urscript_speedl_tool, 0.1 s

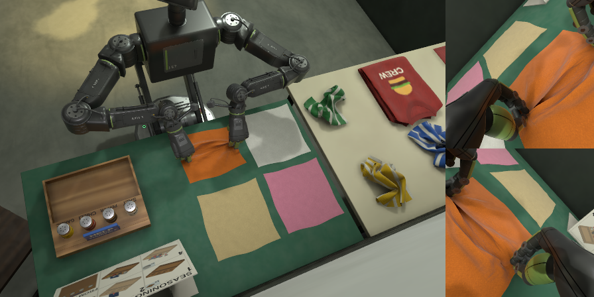R -13 1190 549, -1 100 0, 56 0 -83, 0, tips 14 46 122, 23 51 125, 6 53 124, -10 43 56, -22 42 51. L 170 1194 618, 0 100 0, -17 0 98, 0, tips 17 -42 121, 24 -53 125, 6 -54 123, -10 -42 56, -22 -42 51. Base. Camera 1216, 10 89 44, 99 -11 0

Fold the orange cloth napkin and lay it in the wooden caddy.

speedl(in_tool([-0.002, -0.003, -0.062, 0.00, 0.00, 0.00]), a=5) # right
rq_move(255) # right
set_thumb([0.000, 0.000, 0.000]) # right
set_index([-0.002, -0.010, -0.007]) # right
set_middle([0.001, -0.011, -0.005]) # right
set_ring([0.000, 0.000, 0.000]) # right
set_little([0.000, 0.000, 0.000]) # right
speedl(in_tool([0.000, -0.004, -0.058, 0.00, 0.00, 0.00]), a=5) # left
rq_move(255) # left
set_thumb([0.000, 0.000, 0.000]) # left
set_index([0.000, 0.000, 0.000]) # left
set_middle([0.000, 0.000, 0.000]) # left
set_ring([0.000, 0.000, 0.000]) # left
set_little([0.000, 0.000, 0.000]) # left
set_base([0.000, 0.000, 0.00])
